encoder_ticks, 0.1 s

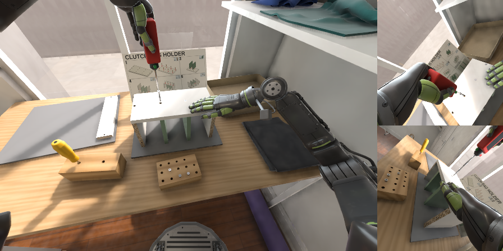R joints 52 39 -38 101 90 -74 -32, 481 -102 136, 7 23 -97, 22 95 24, 30, tips 55 104 74, 27 143 97, 4 154 101, -18 145 97, -40 123 85. L joints 119 32 -84 81 89 -84 38, 550 118 387, 1 -2 -100, -97 23 -2, 28, tips 38 -26 122, 17 -73 126, 3 -65 124, -12 -60 120, -28 -64 109. Torso joints 357. Base. Head 0 47. Camera 98 0 526, 68 0 -73, 0 -100 0
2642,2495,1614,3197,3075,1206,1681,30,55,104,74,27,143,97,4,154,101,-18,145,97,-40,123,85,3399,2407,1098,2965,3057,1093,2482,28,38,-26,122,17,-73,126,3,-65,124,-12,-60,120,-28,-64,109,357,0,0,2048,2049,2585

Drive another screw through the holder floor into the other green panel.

2665,2482,1570,3179,3039,1160,1703,15,55,104,74,26,134,106,6,125,124,-18,142,100,-40,123,85,3389,2412,1096,2978,3052,1099,2490,13,32,-57,111,19,-51,120,4,-58,121,-12,-60,120,-27,-64,109,357,0,0,2048,2047,2584
